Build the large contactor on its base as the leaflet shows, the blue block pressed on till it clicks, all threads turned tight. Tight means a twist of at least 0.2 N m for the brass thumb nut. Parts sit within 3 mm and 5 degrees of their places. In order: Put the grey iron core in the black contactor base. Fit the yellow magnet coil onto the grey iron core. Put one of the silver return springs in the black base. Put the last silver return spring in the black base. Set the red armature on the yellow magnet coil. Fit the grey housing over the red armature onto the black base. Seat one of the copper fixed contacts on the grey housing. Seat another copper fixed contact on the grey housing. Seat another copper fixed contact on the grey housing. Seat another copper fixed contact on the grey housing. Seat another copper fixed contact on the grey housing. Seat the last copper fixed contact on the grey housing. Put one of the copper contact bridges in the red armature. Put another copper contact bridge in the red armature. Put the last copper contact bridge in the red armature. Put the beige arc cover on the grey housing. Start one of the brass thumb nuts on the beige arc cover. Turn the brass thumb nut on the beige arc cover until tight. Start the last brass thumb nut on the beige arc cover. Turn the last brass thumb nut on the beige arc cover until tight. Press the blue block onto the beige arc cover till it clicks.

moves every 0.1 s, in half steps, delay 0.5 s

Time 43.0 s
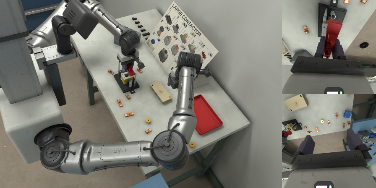C553 R560724418500600500545500411094e542691340 L508772488500600500412500453025e443709534

hold
L501504502502500499500
L501510502503500501500
L500512500503502501500
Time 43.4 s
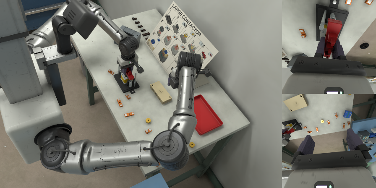C553 R560724418500600500545500411094e542691340 L508776488500600500412500453025e443710534

L500510500
hold
hold
hold
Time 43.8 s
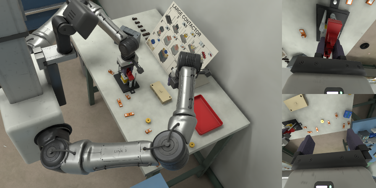C553 R560724418500600500545500411094e542691340 L508777488500600501412500453025e444711534

L502502499501498502500
L500506500503498501500
L500506500
L500504500503500501510
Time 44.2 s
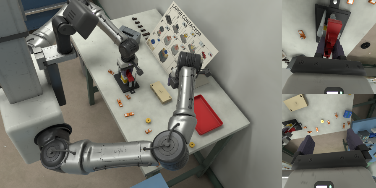C553 R560724418500600500545500411094e542691340 L508779488499600501411500453025e444712534

L500502500503500501505
L500502500500500500500
hold
hold
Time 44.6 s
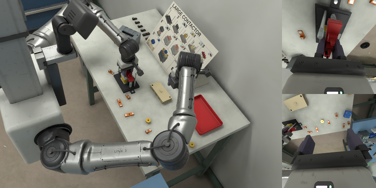C553 R560724418500600500545500411094e542691340 L508780488499600503412500453025e445712533

hold
hold
hold
hold
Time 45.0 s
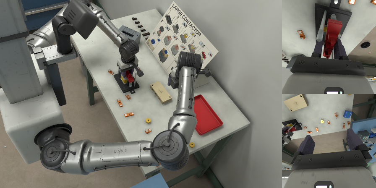C553 R560724418500600500545500411094e542691340 L508780488498600503412500453030e445712533

L500482500
L500460504500500500507e495474498
L501430517503496501500
L499416538503492501500
L498426573503484503500
L492450606507478506500
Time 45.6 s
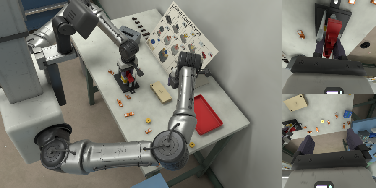C553 R560724418500600500545500411094e542691340 L508779488498600503412500453030e445712533

L492482624510472507500e457496517
L491504629510472507500e464502514
L491520633508470508500e473510512
L491522633508470508500e484516509
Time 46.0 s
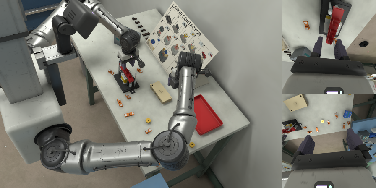C553 R560724418500600500545500411094e542691340 L508764496498600505415500448037e439704535

L493522632508472508500e492516506
L493524632508472508500e503518503
L492522626508472508500e511516500
L492522615508474508500
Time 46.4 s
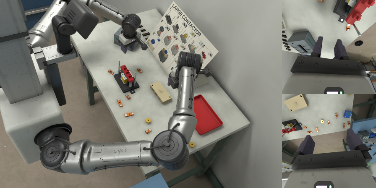C553 R560724418500600500545500411094e542691340 L506763522491599509427500432037e432705538

L493520593505480507500
L497516567504486505500
L498514540503492503500
L500512520503496501500
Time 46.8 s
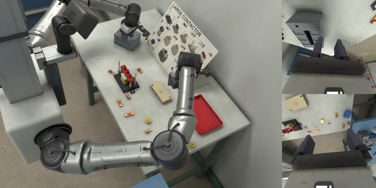C553 R560724418500600500545500411094e542691340 L504768548484598511442499418037e432708538

L501508506
L501504502
hold
hold
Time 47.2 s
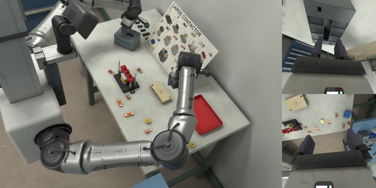C553 R560724418500600500545500411094e542691340 L503771563479597511452499412037e435712538

L500514500
L502528499
L501530497
L501520497
hold
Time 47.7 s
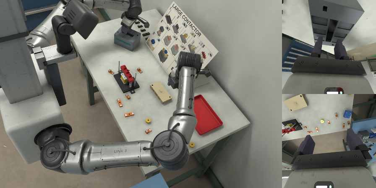C553 R560724418500600500545500411094e542691340 L503772564479597511452500412037e436712538

hold
L501500502500500500482
L500500500
hold
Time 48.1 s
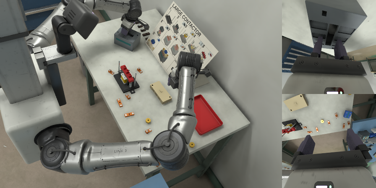C553 R560724418500600500545500411094e542691340 L504777564479597511452500412037e436715538

hold
hold
hold
hold
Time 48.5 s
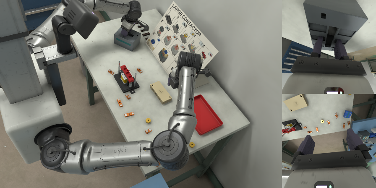C553 R560724418500600500545500411094e542691340 L504777564479597511452500412037e436715538

hold
L500484496
L501464487500502500500
L503444462500510500500e487462499
L504434435500516500500
L505430408500520500500
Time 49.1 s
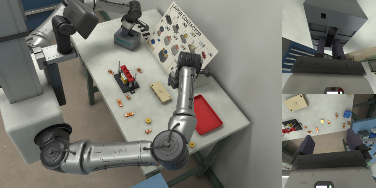C553 R560724418500600500545500411094e542691340 L504777564479597511452500412025e436715538

L505434393500524500500
L506434386500526500500e497460493
L506434386498526501500e506460489
L508434385498526501500e512458484
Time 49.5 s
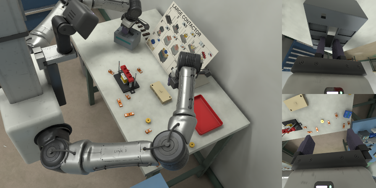C553 R560724418500600500545500411094e542691340 L504768556480597513447500415025e434709538

L508436385498526501500e518460481
L506442381500526500500e525462478
L506452379500526500500e533464475
L506468379500526500500e539468470
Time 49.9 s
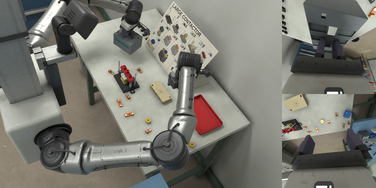C553 R560724418500600500545500411094e542691340 L505754534482597517433500426025e432701536

L506482386498526501500e543476470
L505500408498520501500e539486474
L504512435498514501500
L502518466500508500500
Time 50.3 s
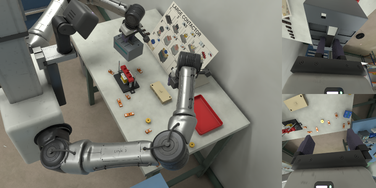C553 R560724418500600500545500411094e542691340 L506743510485597520421500439025e437693532

L502514486
L501508497
hold
hold
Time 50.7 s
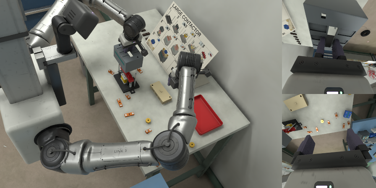C553 R560724418500600500545500411094e542691340 L506742491488597521413500451025e444690527

hold
L500518500
L500538500
L500552500
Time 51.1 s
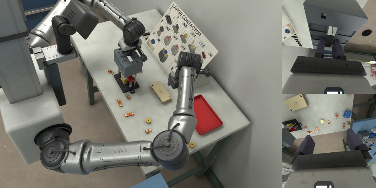C553 R560724418500600500545500411094e542691340 L507744490488597522412500453025e446691527

L500552500499500498500
L500554500
L500550500e508520503
L500536500e505514502
L502520499e504508500
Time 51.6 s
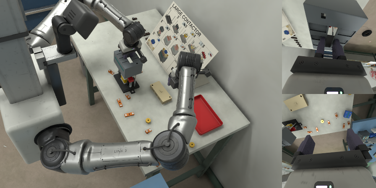C553 R560724418500600500545500411094e542691340 L507750490488597522412500453025e447694527

L501512502e501508502
L501510502e504504498
hold
hold
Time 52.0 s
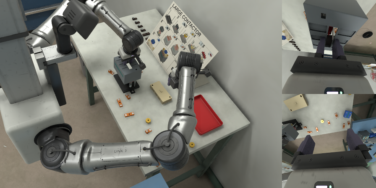C553 R560724418500600500545500411094e542691340 L506761490489597522412500453025e448699528

hold
L500510500
L500522500
L499534498
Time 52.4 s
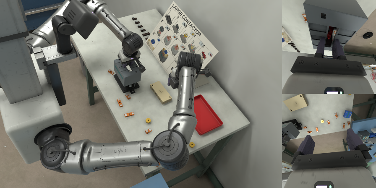C553 R560724418500600500545500411094e542691340 L507764490489597522412500453025e449700528

L499536498
L500534500
L500526500
L500518500
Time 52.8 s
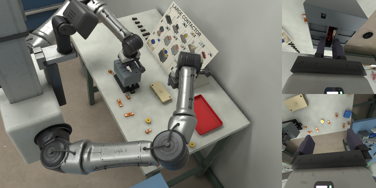C553 R560724418500600500545500411094e542691340 L507766490489597521412500453025e449701528

L500510500
hold
hold
L500502500500500500510
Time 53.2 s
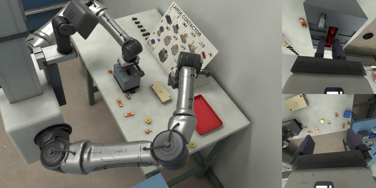C553 R560724418500600500545500411094e542691340 L507773490489597521412501453025e450705529

hold
hold
hold
hold
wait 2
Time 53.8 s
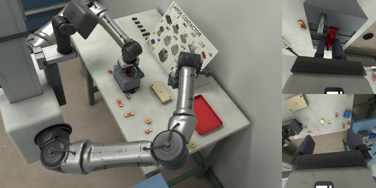C553 R560724418500600500545500411094e542691340 L507774490489597521412500453025e451706529

hold
L501486502500502500500
L503470503498506501489
L512460512497520499500e485478505
L520466522494536496500e483482505
L526476530492552497500
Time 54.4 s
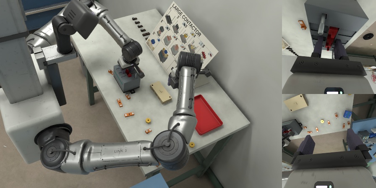C553 R560724418500600500545500411094e542691340 L507774490489597521412500453035e451706529

L529484531488560499500
L532492532488562499500
L532498534488564499500
L532510534489564500500
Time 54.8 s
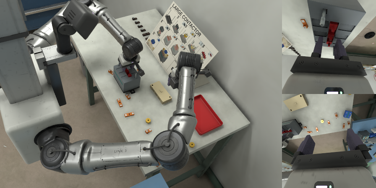C553 R560724418500600500545500411094e542691340 L508768491491597521408500462029e448703529

L531522535488564503500e500520504
L531536535488564503500
L530550533489564505500
L526570530491558504500
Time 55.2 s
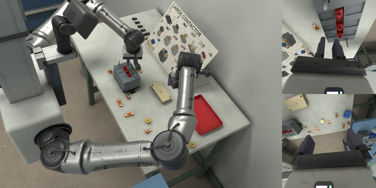C553 R560724418500600500545500411094e542691340 L514766498500599515400500502024e445705532

L522580525493548503500
L514574518496534502500
L509556509499522503500e513528494
L504536505e511514495
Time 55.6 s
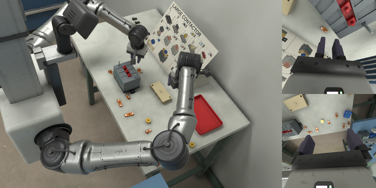C553 R560724418500600500545500411094e542691340 L521771505503600505411500546024e446711533

L502520504500504500500e505508498
L500508500e500502500
hold
hold
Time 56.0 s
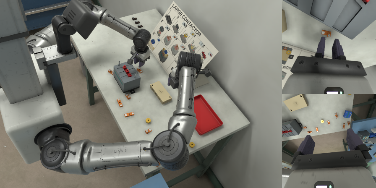C553 R560724418500600500545500411094e542691340 L525786509501600500430500571024e449720532

hold
L501514502
L500526500
L500528500
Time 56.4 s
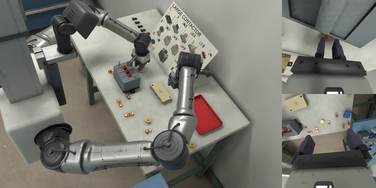C553 R560724418500600500545500411094e542691340 L525790510500600500432500573024e450721531

L500518500
hold
L500504500
hold
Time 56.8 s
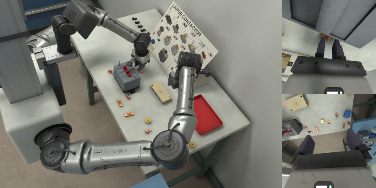C553 R560724418500600500545500411094e542691340 L525791510500600500432500573024e450722531

L500500500500500500477
hold
hold
hold
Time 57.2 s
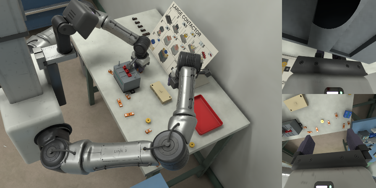C553 R560724418500600500545500411094e542691340 L525794510500600500432500573024e450724531

hold
hold
hold
hold
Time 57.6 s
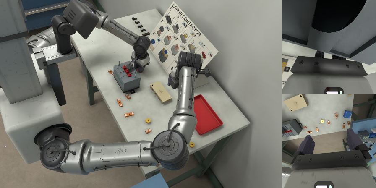C553 R560724418500600500545500411094e542691340 L525795510500600500432500573019e450724531

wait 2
L499482498
L498462496500496500500
L494432492500488500500e489462505
L485412485500478500500e481446506
L476404476500464500500
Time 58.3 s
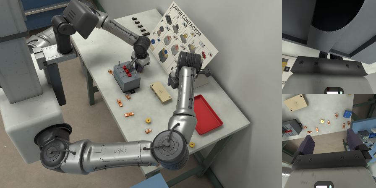C553 R560724418500600500545500411094e542691340 L525795510500600500432500573011e450724531

L468412466499454503500
L462428458499444503500
L458450455500440500500
L456464454500436500500e480468504
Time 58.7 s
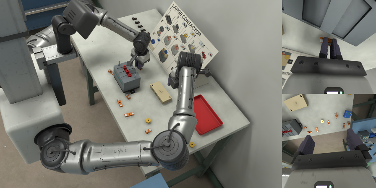C553 R560724418500600500545500411094e542691340 L524782508501600500426500567011e448717532

L453472453498432501500
L452482451498430501500
L454494450498432501500
L456506454501436502500
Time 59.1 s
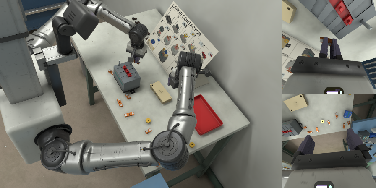C553 R560724418500600500545500411094e542691340 L517767500501600501407500536011e443709534

L460520459499442503500e499492498
L468530468498452501500
L479532477500466500500
L488528488500482500500
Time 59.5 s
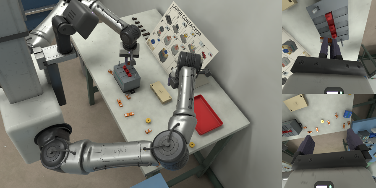C553 R560724418500600500545500411094e542691340 L506763489501600500402501483011e439704535

L495518493
L499508498
hold
hold
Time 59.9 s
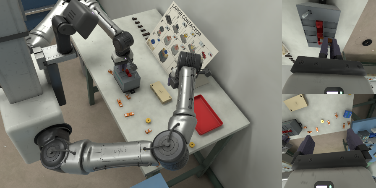C553 R560724418500600500545500411094e542691340 L500768484500600500411500455011e439704535

L501508502
L502514504
L501516502
L500512500
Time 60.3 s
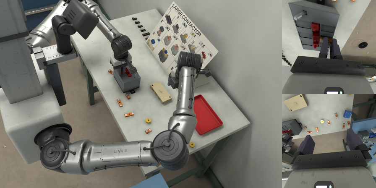C553 R560724418500600500545500411094e542691340 L499771483500600500412500453011e439705535

hold
hold
hold
L498504501498500501500
L498502501497500499500
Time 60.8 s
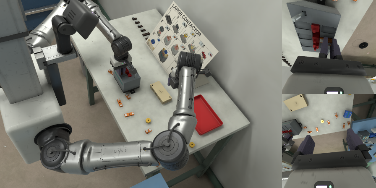C553 R560724418500600500545500411094e542691340 L500773483500600500412500453011e440706535

hold
L499502498
hold
L502502499
hold
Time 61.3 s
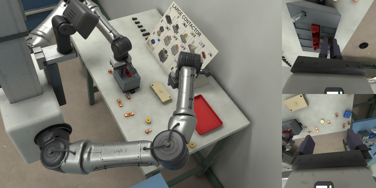C553 R560724418500600500545500411094e542691340 L500773483501600500412501453011e439707535

L501502502
hold
hold
L498502501
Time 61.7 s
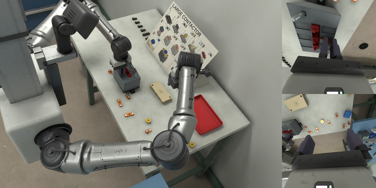C553 R560724418500600500545500411094e542691340 L500773483501600499412501453011e439707535

hold
L497504499
L499506498
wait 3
L499504498498500501500
L498502496
hold
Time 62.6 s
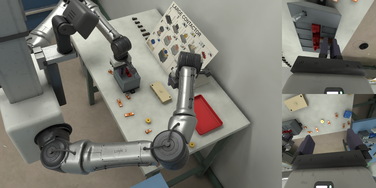C553 R560724419500600500545500411094e542691340 L500773483501600500412501453011e439707535

hold
L500502500
hold
L500502500498500501500
hold
L498502501
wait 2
L497504499
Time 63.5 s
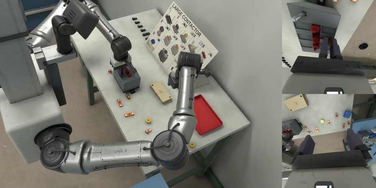C553 R560724418500600500545500411094e542691340 L500773483501600499412501453011e439707535

L499504498
L499506498
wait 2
L499504498
L498502496
hold
L501502497
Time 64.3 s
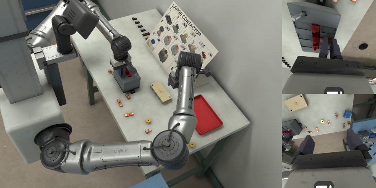C553 R560724419500600500545500411094e542691340 L500773483501600499412501453011e439707535

L502502499
L503502501
L501502502
L499502503
L496502502
L496502500
L497502497
L498504496
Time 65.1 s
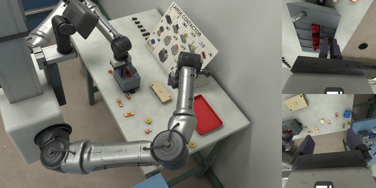C553 R560724418500600500545500411094e542691340 L500773483501600498412500453011e439707535

hold
L501506497
hold
hold
